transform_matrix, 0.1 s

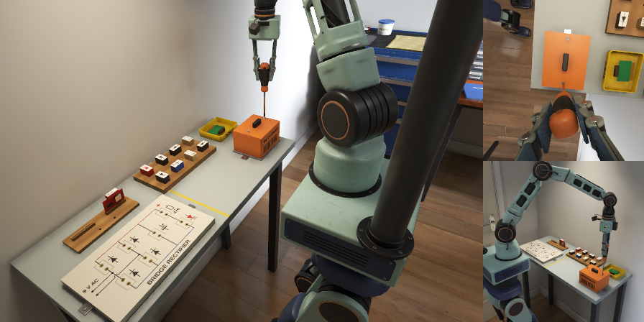R 425 -365 266, 1 -2 -100, 93 37 0, 31. Base. Camera -75 551 655, 45 -67 -59, -85 -53 -4
matrix: -0.365 0.931 0.008 0.425 0.931 0.365 -0.018 -0.365 -0.020 0.001 -1.000 0.266; gripper: 0.031
base: 0.000 0.000 0.000

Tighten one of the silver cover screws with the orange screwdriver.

matrix: -0.373 0.928 0.009 0.423 0.928 0.373 -0.016 -0.365 -0.018 0.003 -1.000 0.259; gripper: 0.022
